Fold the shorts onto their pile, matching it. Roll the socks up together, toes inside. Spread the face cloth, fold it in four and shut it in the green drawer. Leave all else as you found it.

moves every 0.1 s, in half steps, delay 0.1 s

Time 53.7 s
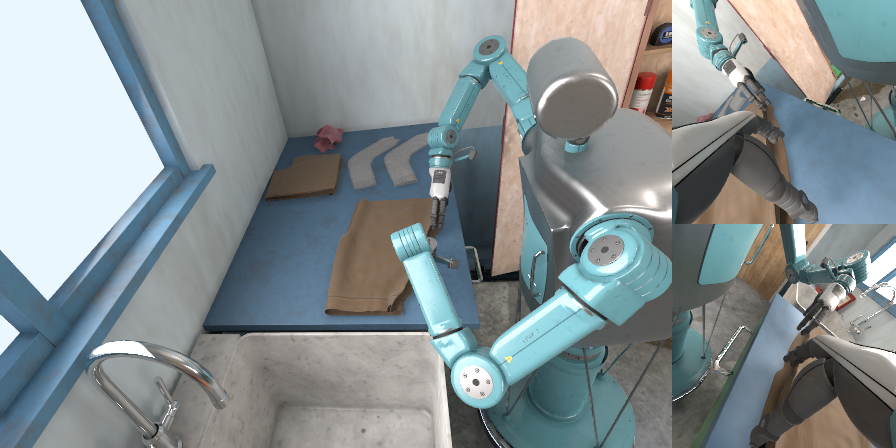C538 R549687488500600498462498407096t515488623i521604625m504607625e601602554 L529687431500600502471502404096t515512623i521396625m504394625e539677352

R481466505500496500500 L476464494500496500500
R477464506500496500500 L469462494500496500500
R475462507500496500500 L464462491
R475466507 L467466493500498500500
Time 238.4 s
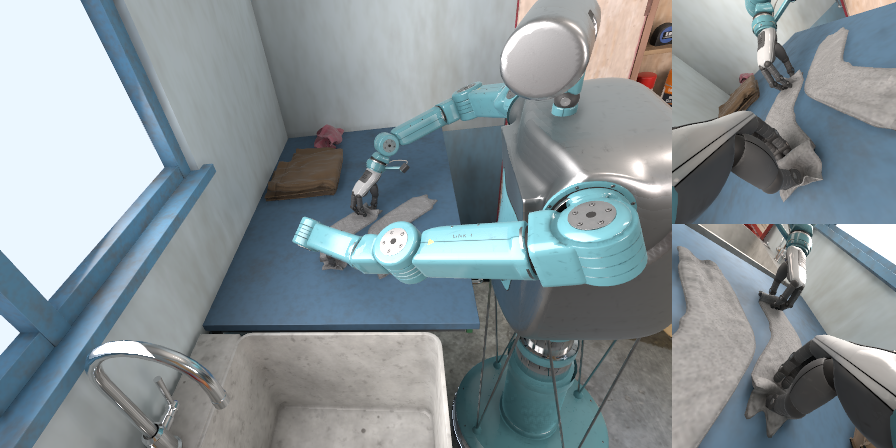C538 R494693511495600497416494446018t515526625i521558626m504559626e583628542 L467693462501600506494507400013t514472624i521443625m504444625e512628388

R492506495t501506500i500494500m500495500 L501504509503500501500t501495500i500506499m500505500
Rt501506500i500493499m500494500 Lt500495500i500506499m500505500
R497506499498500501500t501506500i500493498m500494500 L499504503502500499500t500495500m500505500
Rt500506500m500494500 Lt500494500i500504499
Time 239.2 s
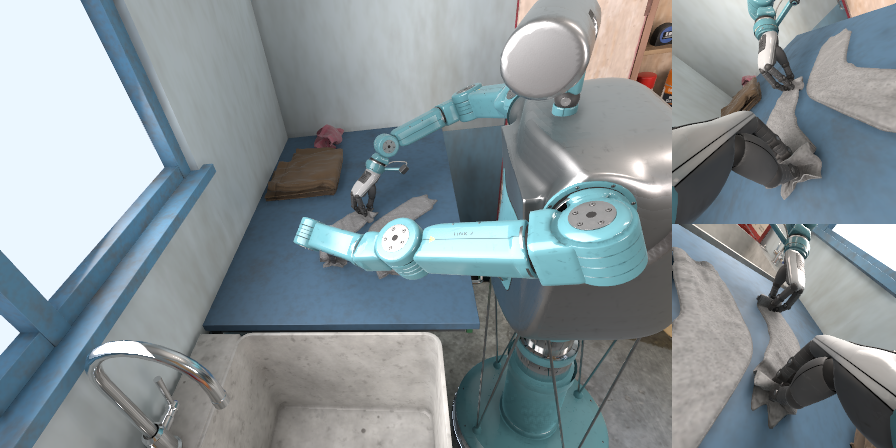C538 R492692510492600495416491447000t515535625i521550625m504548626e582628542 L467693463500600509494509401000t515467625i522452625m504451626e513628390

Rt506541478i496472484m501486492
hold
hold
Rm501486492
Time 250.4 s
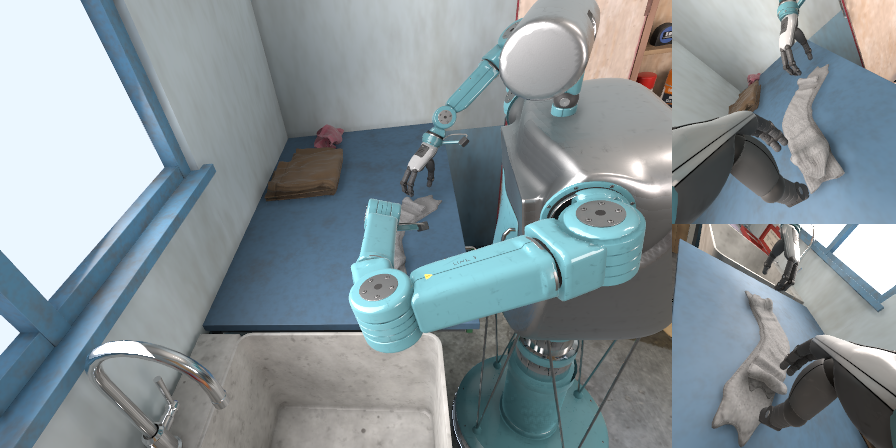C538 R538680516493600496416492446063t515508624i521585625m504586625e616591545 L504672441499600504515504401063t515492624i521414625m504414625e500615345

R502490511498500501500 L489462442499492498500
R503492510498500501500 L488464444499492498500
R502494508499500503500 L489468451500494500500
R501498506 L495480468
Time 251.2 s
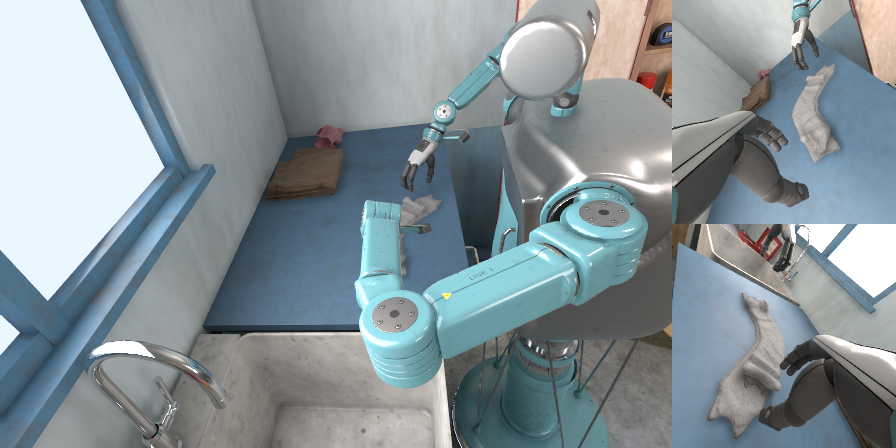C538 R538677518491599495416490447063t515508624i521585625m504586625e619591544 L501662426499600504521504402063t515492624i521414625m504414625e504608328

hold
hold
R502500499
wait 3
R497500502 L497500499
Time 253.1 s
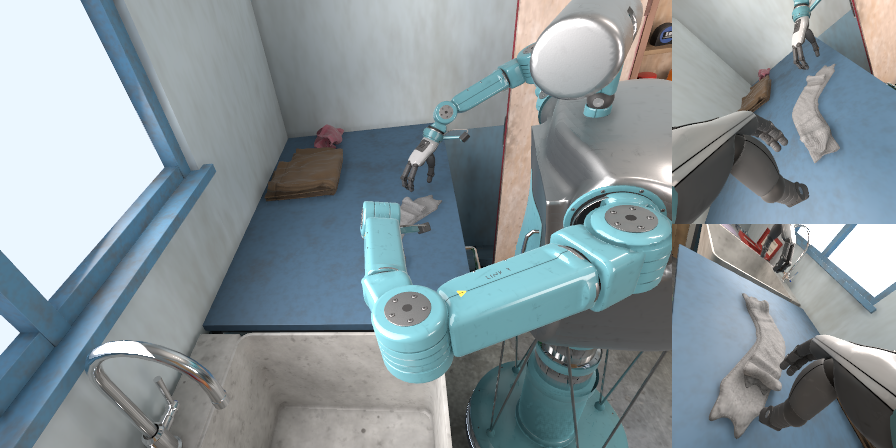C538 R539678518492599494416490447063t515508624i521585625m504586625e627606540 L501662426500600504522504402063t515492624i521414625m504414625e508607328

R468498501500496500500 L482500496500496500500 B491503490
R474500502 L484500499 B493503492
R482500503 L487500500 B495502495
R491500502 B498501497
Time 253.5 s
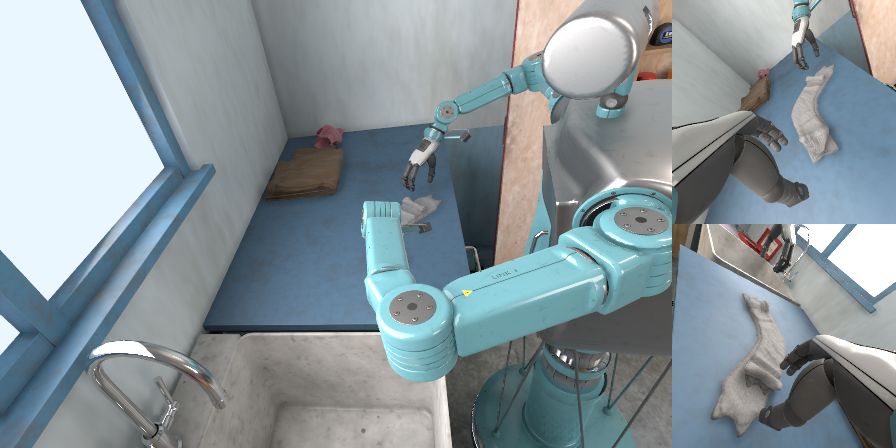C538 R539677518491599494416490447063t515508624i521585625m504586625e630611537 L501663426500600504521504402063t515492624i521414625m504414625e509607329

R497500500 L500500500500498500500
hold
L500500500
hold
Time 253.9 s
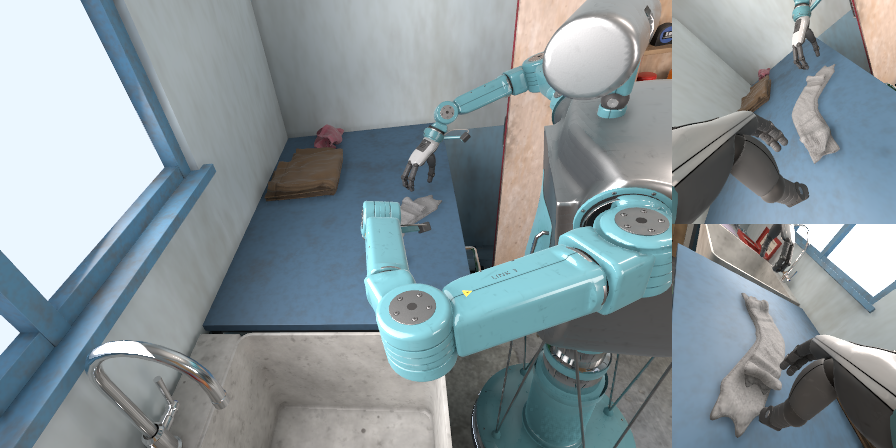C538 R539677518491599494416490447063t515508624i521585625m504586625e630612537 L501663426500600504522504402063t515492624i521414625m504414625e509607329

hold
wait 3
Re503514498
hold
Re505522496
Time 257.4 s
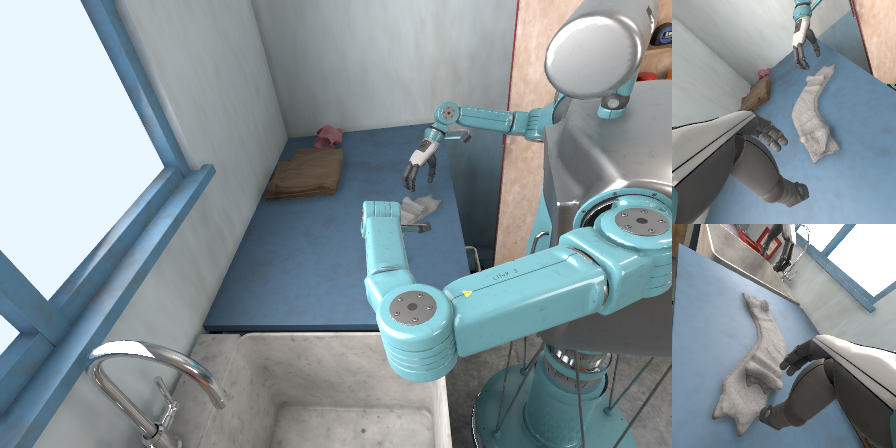C538 R540678518491599494416490447058t515510624i521583625m504584625e630647523 L501662426500600504522504402063t515492624i521414625m504414625e509607329

R510516497502498499500t500503500m500499500
R512518496500498497500t501515498i500490499m500495499
R512520496500498497500t500502500i500498500m500499500
R512520496502496499500t501514498i500490499m500493499
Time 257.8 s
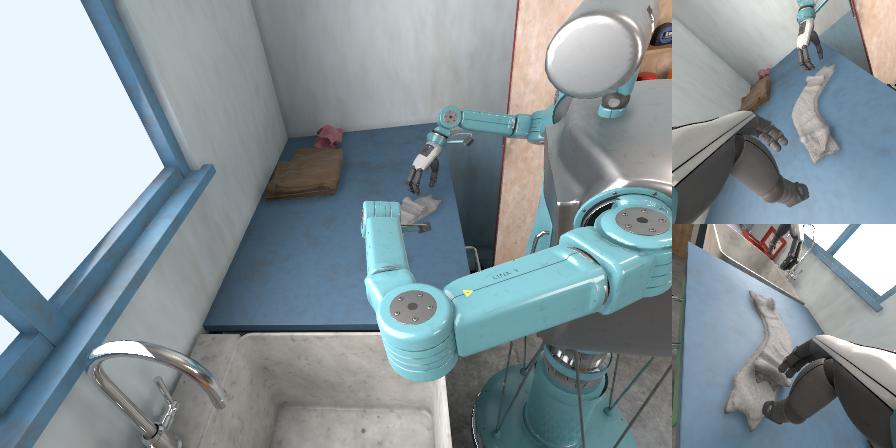C538 R542682517493600495417491446043t515520624i521576625m504579625e632648521 L501662426500600504522504402063t515492624i521414625m504414625e509607329

R512518496502496499500t499494501i500503500m500500501
R509516496i500503500
R508514497502498499500m500502500
R506508498t500496500
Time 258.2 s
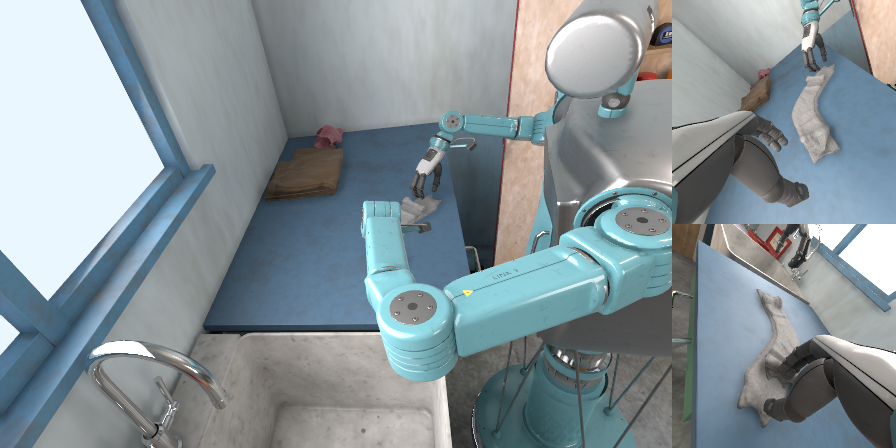C538 R544686516494600496418493444044t515518624i521577625m504578626e634649520 L501662426500600504522504402063t515492624i521414625m504414625e509607329

hold
R500500500
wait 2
R500506500
R500512500
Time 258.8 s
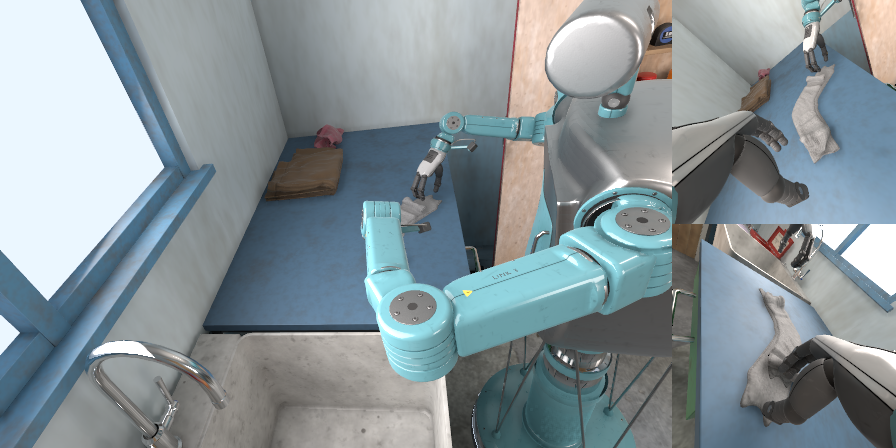C538 R545686516494600496418493443047t515515624i521578625m504578625e634649520 L501662426500600504522504402063t515492624i521414625m504414625e509607329

R500516500
R500516500
R500516500
R500516500
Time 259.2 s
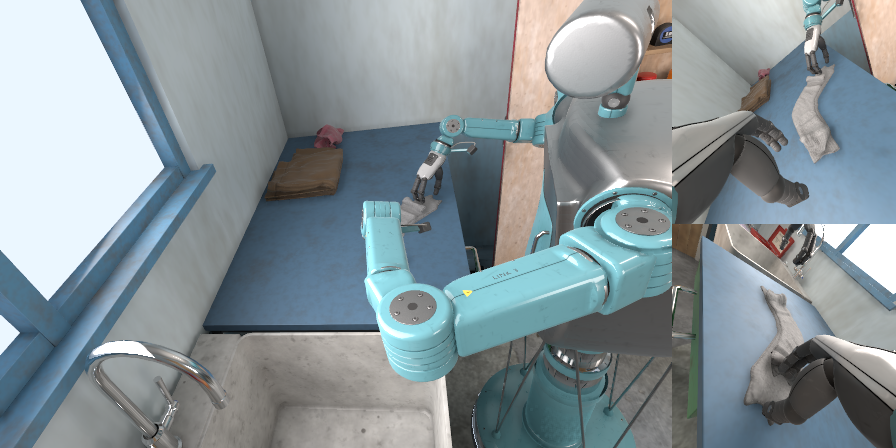C538 R545689516494600496418493443047t515515624i521578625m504578625e634650519 L501662426500600504522504402063t515492624i521414625m504414625e509607329

R500516500
R500514500
R500508500
hold
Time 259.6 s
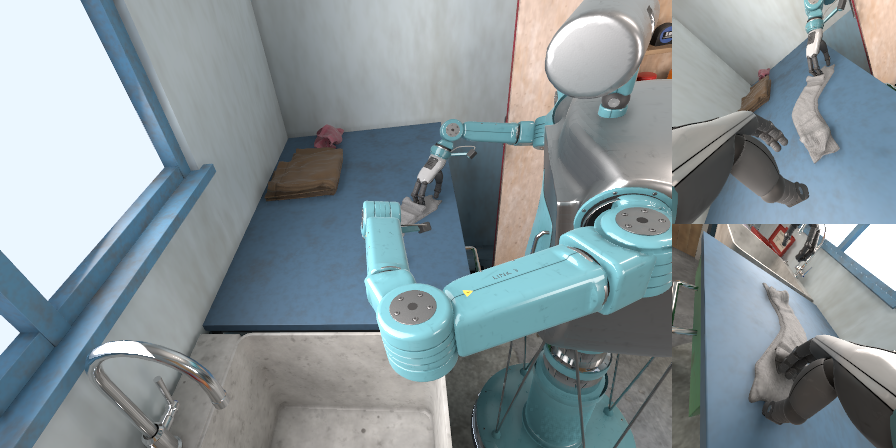C538 R545693516494600496418493443047t515515624i521578625m504578625e634651518 L501662426500600504522504402063t515492624i521414625m504414625e509607329

hold
R499504498t500505500i500495500m500495500
R496504498
R495504496498500501500
R495504496t500505500i500496500m500496500
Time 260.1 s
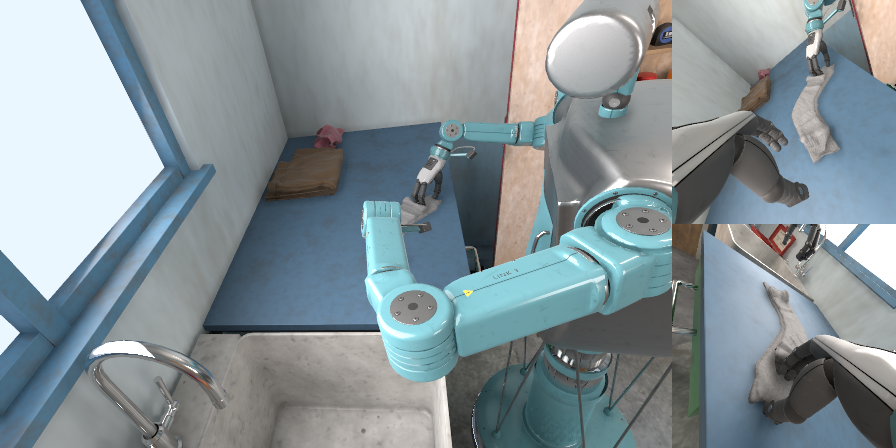C538 R544693516494600497418493443042t515517624i521574625m504574625e634651518 L501662426500600504522504402063t515492624i521414625m504414625e509607329

R495504496497500502500i500496500m500496500
R495504496t500504500i500496500m500496500
R495504496498500504500t500505500i500496500m500496500
R495504496498500504500i500496500m500496500
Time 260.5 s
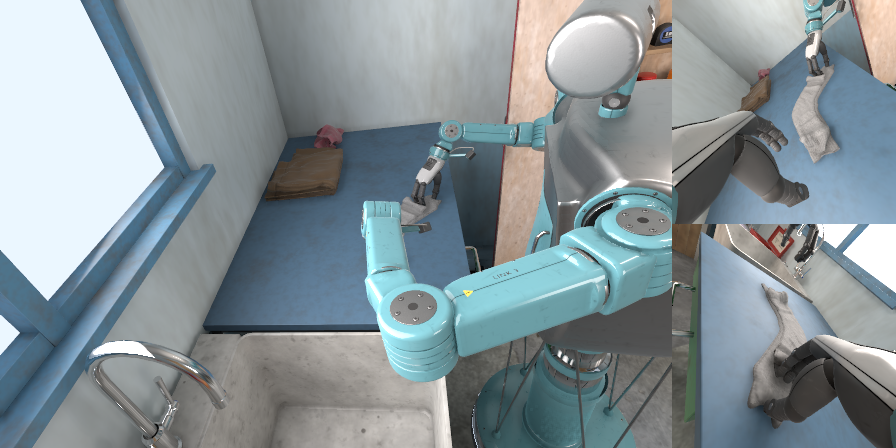C538 R543693515493600495418492443036t515519624i521570625m504569625e633652518 L501662426500600504522504402063t515492624i521414625m504414625e509607329

R495504496498500504500t500505500i500496500m500496500
R492506496496500505500t501505500i500496500m500496500
R492506496t501506500i500496500m500496500
R495506496496500505500i500496500m500496500
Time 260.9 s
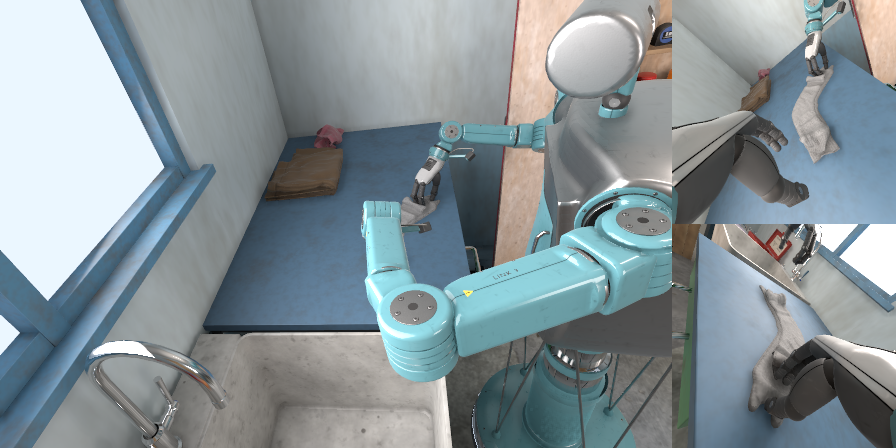C538 R542692515491599494418489443028t515522625i521565625m505565625e633653517 L501662426500600504522504402063t515492624i521414625m504414625e509607329

R494506495495500506500t500506500i500496500m500496500
R494506495495500506500t500506500i500496500m500496500
R494506495493500508500t500506500i500496500m500496500
R495506496493500510500t500506500i500495500m500496500
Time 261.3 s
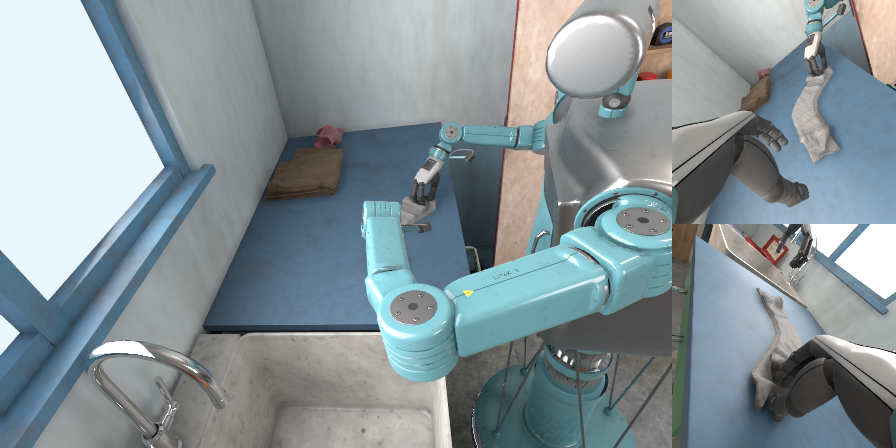C538 R541692514487599491419484444018t515527625i521560625m505560625e633654517 L501662426500600504522504402063t515492624i521414625m504414625e509607329

R494506495491500511500t500506500i500495500m500496500
R494506495491500511500t500505500i500495500m500495500
R498506497494500509500t500505500i500495500m500495500
R499506498t500505500i500495500m500495500
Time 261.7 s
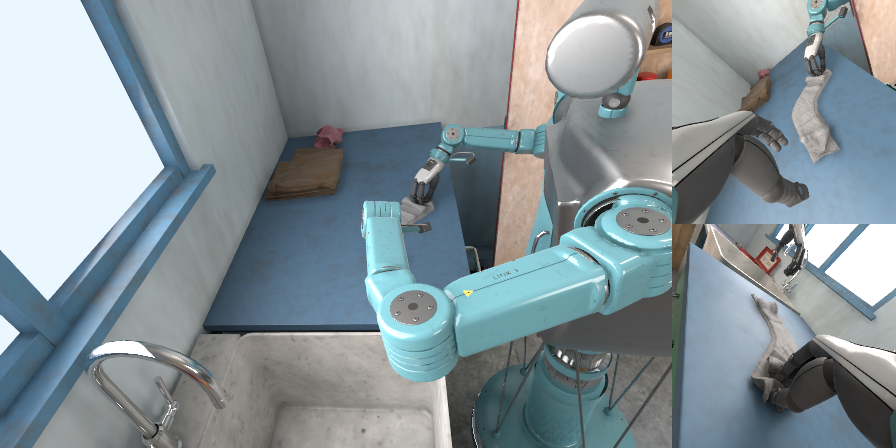C538 R540692513480597486420475445005t515534624i521555625m505555625e634656514 L501662426500600504522504402063t515492624i521414625m504414625e509607329

Rt500504500i500494500m500495500
Rt500505500i500494499m500495500
Rt500505500i500494498m500495500
Rt501508498i499493498m500497499
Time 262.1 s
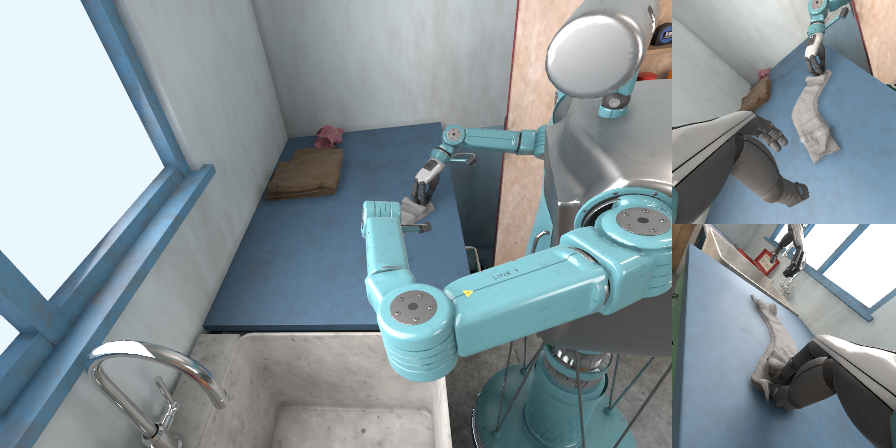C538 R539692513479597485421474445000t515537625i521551626m504551626e634656514 L501662426500600504522504402063t515492624i521414625m504414625e509607329

Rt502524490i498482492m500491495
Rt505537481i496473486m501486491
Rt506541477i496471484m501485491
hold
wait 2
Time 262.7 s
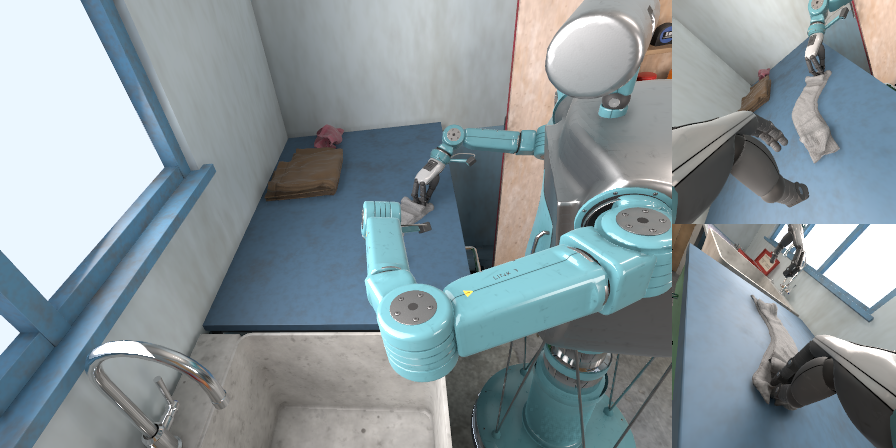C538 R539692512479597485421474445000t514539625i522548625m504550626e634656514 L501662426500600504522504402063t515492624i521414625m504414625e509607329

hold
R500502500
R497498500500500497500
R496492498504500495500
R495484496505502494500
R495482496505502494500
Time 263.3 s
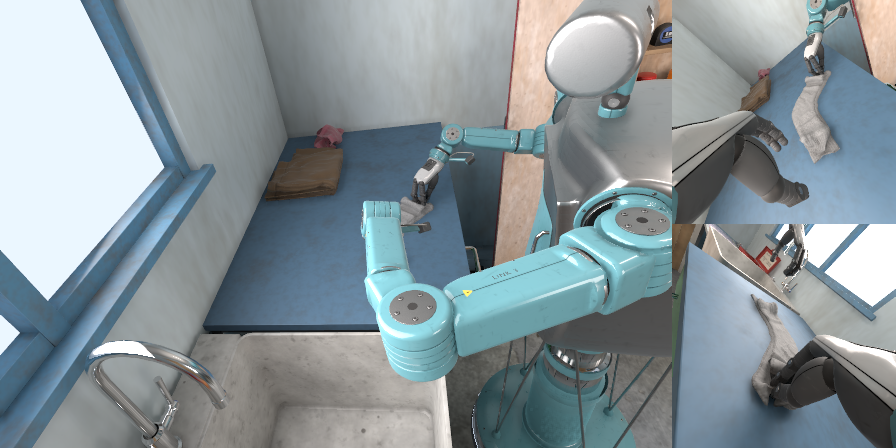C538 R539691512481597487420477445000t514539624i522547625m504550626e633656514 L501662426500600504522504402063t515492624i521414625m504414625e509607329

R496482498504500492500t507540478m501484491
R496482498504500492500
R495484496505500494500
R496486498505500494500
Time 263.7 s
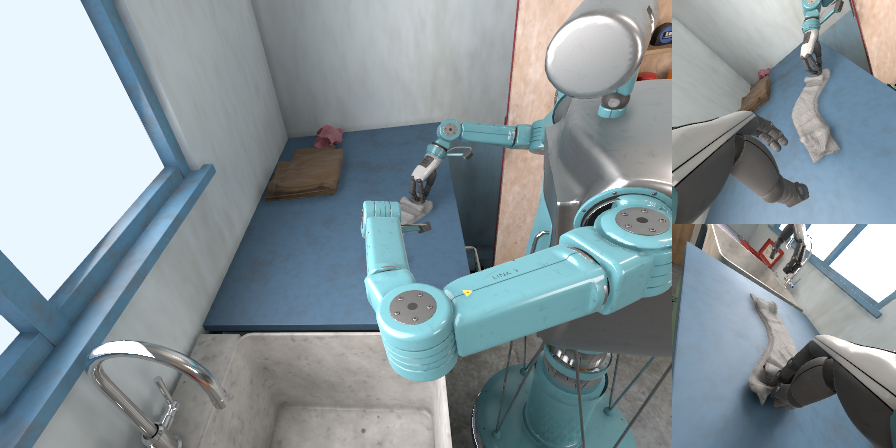C538 R538688512486599491418483445000t514539625i522547625m504549626e632653517 L501662426500600504522504402063t515492624i521414625m504414625e509607329

R499492498
hold
R500500500
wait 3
R497500500
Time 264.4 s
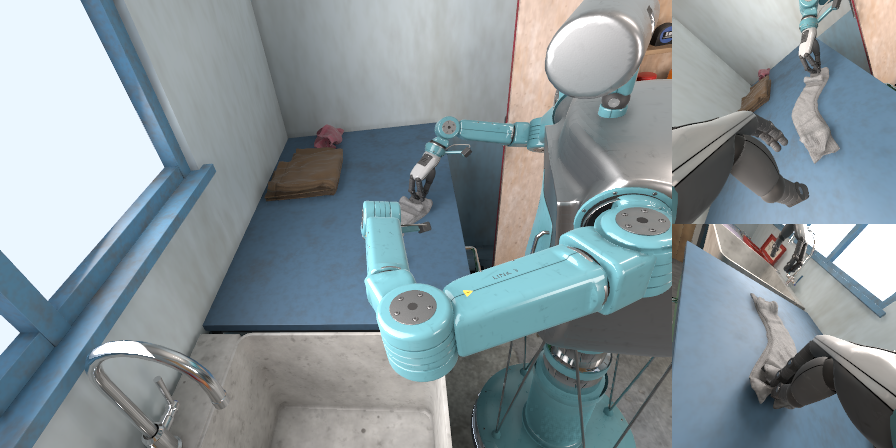C538 R538686511489599492418486444000t514539624i522547625m504549626e630652518 L501662426500600504522504402063t515492624i521414625m504414625e509607329

hold
hold
hold
R496496498505500494500
R494494495509500486500
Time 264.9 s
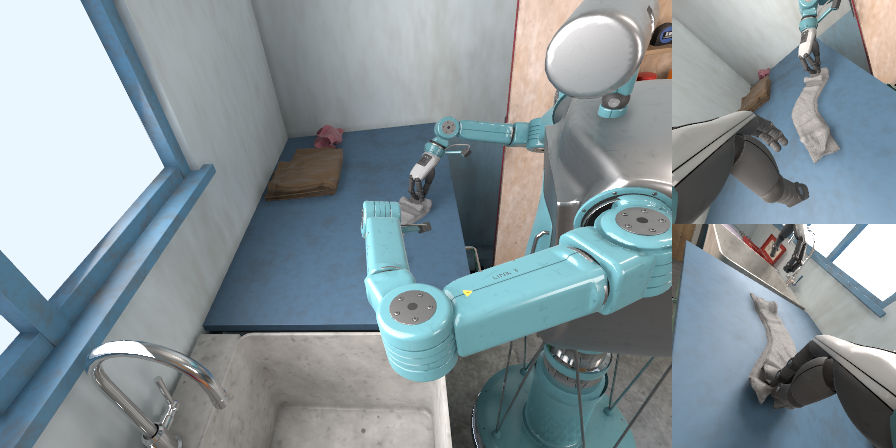C538 R538686511489599492418486444000t514539624i522547625m504549626e630652518 L501662426500600504522504402063t515492624i521414625m504414625e509607329

R492492493511498482500
R491494494513498481500
R490494493513500481500
R487494492515502479500
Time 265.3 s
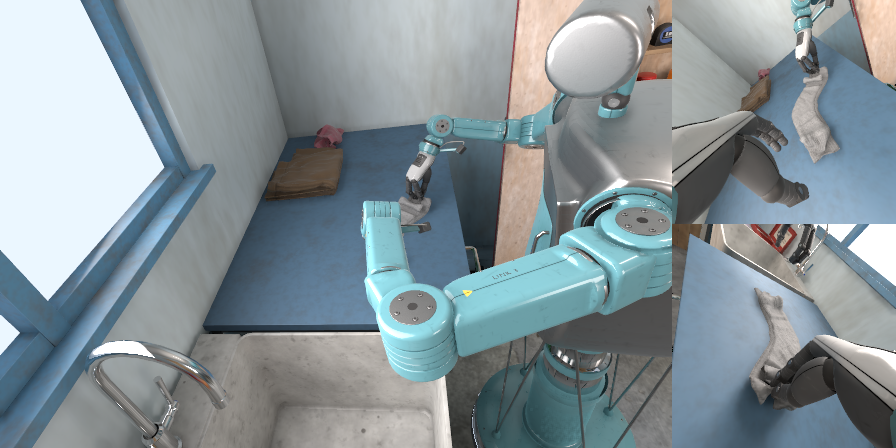C538 R536685510501600500418501443000t514539624i522547625m504549626e624650521 L501662426500600504522504402063t515492624i521414625m504414625e509607329

R486496491516500478500
R486498491515500477500
R485498489515500477500
R482500489517500475500
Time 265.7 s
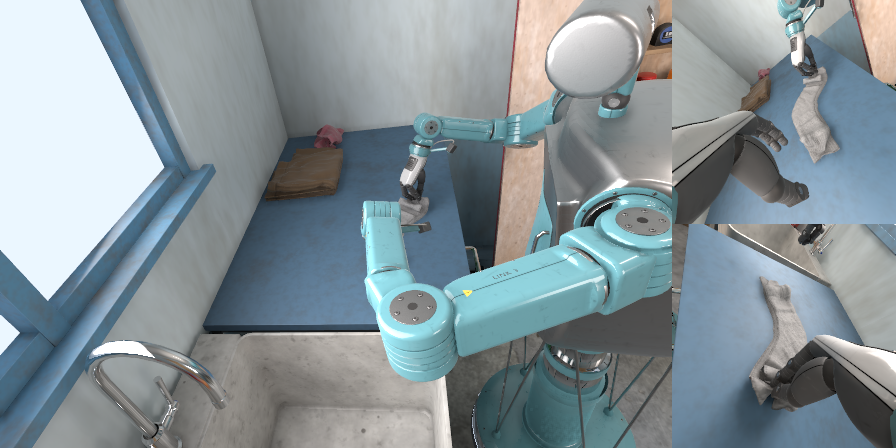C538 R534684509517598512419521445000t513539624i522547624m504549626e613648522 L501662426500600504522504402063t515492624i521414625m504414625e509607329

R481502487518498474500t507540478
R478504486518498474500
R478504486517498475500
R478504486517498475500
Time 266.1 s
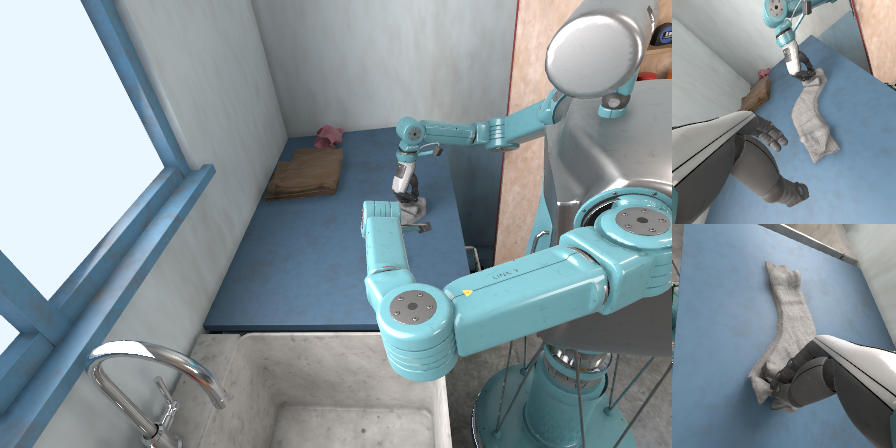C538 R531684507535591524426542448000t513539624i521545624m504549626e598647520 L501662426500600504522504402063t515492624i521414625m504414625e509607329

R478504484517498475500e435486478
R479506485518498477500e440478482
R481506487517500480500e447474484
R482508489514500482500e452472485
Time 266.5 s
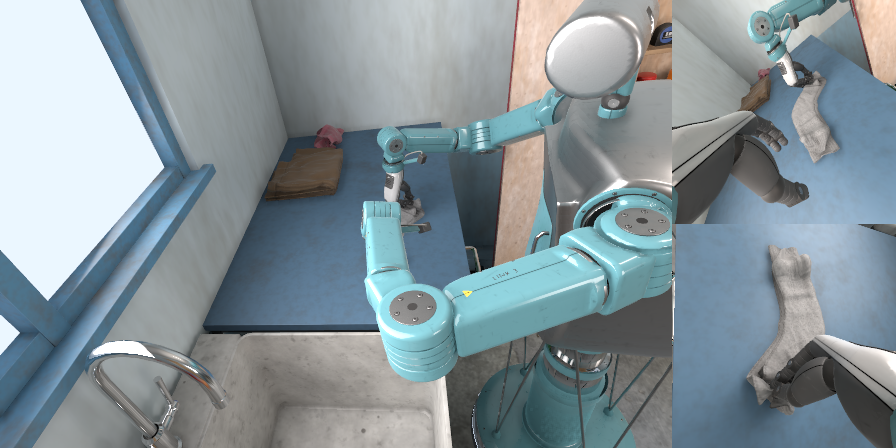C538 R527685504550579536436561454000t513540624i521545624m504550626e584644515 L501662426500600504522504402063t515492624i521414625m504414625e509607329

R485510489513498483500e455474483
R486512491513498483500e457478479
R486514491511498485500e460486475
R487514489511498485500
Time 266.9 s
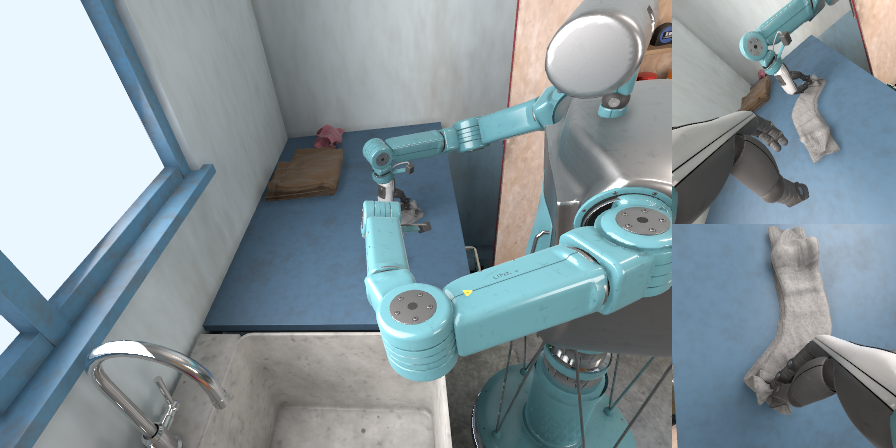C538 R524686502560567544446574461000t513540624i521545624m504550626e574639511 L501662426500600504522504402063t515492624i521414625m504414625e509607329

R489512491509500486500
R490512493509500489500
R494508495505498494500
hold
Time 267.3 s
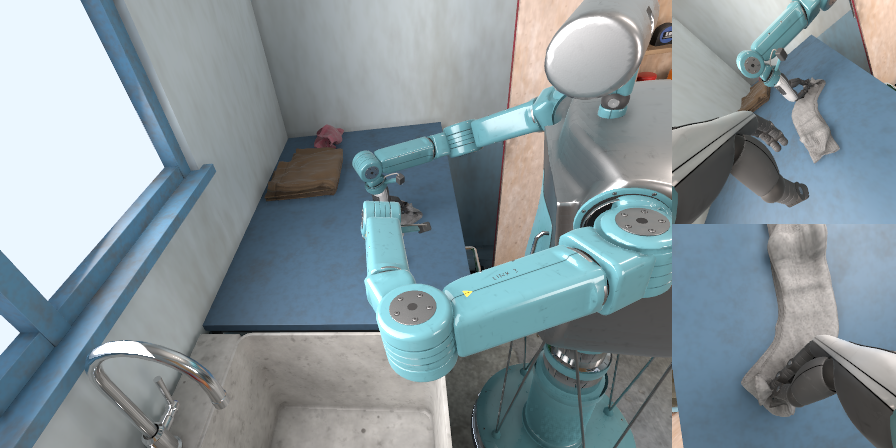C538 R521689501566557549454582466000t513540624i521545624m504550626e567637504 L501662426500600504522504402063t515492624i521414625m504414625e509607329

R500500500500500500500t508540478
hold
hold
hold
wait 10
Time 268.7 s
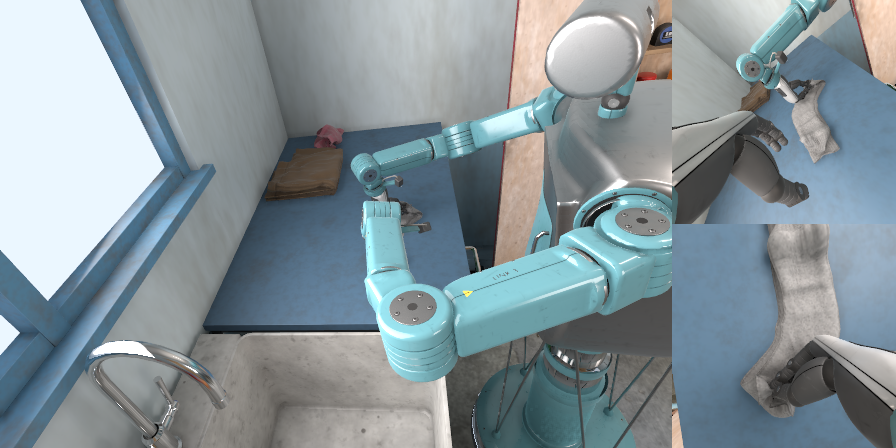C538 R521689500567556549455583467000t512540624i521544623m504550627e566637504 L501662426500600504522504402063t515492624i521414625m504414625e509607329

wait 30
R501498502
R501496502498500501500t507533483i497484491m501487492
R502496503498500504500t505513494i500503500m500501497
R504494502498500504500t503492499i500519502m500512498
R503494500498500504500t503486500i500523502m498513498
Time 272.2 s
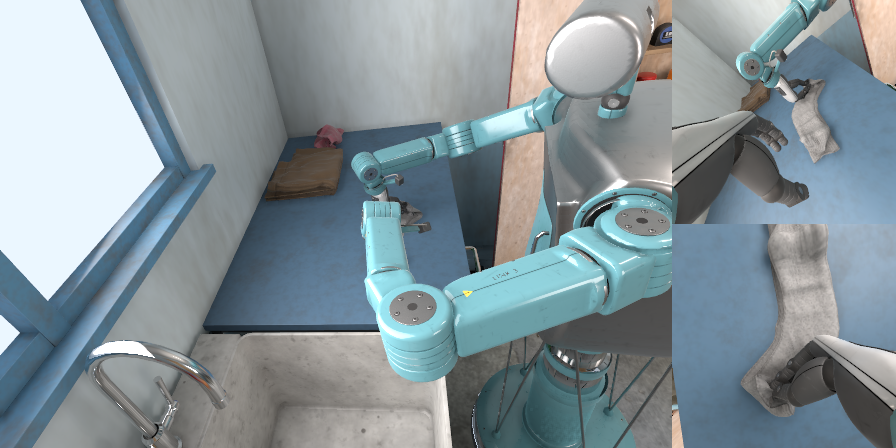C538 R521688501566557549454582466000t512540624i521544624m506552627e567637505 L501662426500600504522504402063t515492624i521414625m504414625e509607329

R501494502497500502500t505483501i499523501m499515499e507492512
R502494503497500502500t501489501i499512500m500509500e506488515
R502494503498500504500t500496500i500503500m500504500e506490515
R503496500498500504500t499500500
